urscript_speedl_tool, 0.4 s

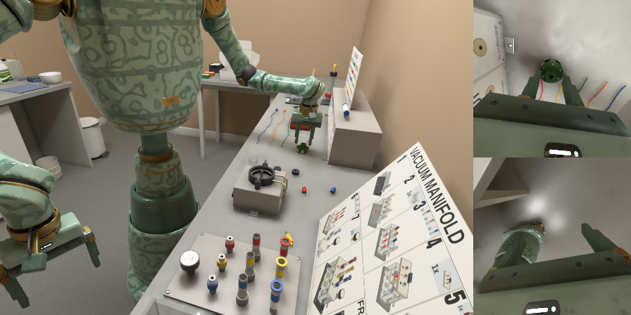R -326 446 319, 0 100 0, -71 0 -70, 110. L 276 435 937, 0 100 0, -95 0 31, 42. Base. Camera 1282, 1 48 88, 100 -2 0

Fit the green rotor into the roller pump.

speedl(in_tool([0.000, 0.000, 0.000, 0.00, 0.00, 0.00]), a=5) # right
rq_move(0) # right
speedl(in_tool([0.002, -0.003, 0.025, -0.01, 0.00, -0.11]), a=5) # left
rq_move(157) # left
set_base([0.000, 0.000, 0.000])
